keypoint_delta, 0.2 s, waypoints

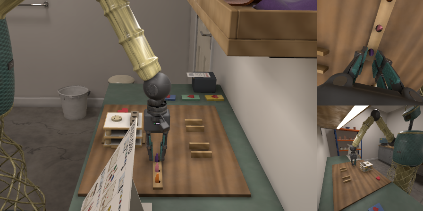R 4 616 1096, 1 100 0, -100 1 -3, 24. Base. Camera 660, 1 38 93, 100 -2 0

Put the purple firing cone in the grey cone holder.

R500500500484500499516500500 B500500500
